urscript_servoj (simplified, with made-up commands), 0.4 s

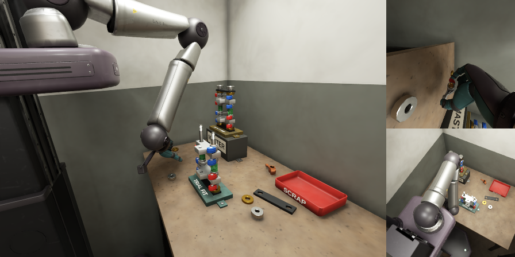R joints -12 98 -9 115 -50 -84 -82, 313 142 43, 67 27 -69, -37 93 0, 38, tips 17 10 124, 15 82 125, 6 45 63, -10 43 56, -22 42 51. Torso joints 901. Base. Camera 165 -512 372, 33 89 -30, 93 -36 -6
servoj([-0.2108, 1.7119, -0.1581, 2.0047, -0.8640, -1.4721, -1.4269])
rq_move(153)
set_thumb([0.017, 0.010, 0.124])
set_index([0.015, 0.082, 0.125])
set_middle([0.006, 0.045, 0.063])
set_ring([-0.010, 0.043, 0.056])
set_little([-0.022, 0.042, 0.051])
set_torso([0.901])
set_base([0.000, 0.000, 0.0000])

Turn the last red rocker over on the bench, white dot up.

servoj([-0.2656, 1.8816, -0.1386, 1.9065, -0.9085, -1.5606, -1.6031])
rq_move(193)
set_thumb([0.017, 0.025, 0.123])
set_index([0.016, 0.067, 0.124])
set_middle([0.006, 0.044, 0.063])
set_little([-0.021, 0.041, 0.051])
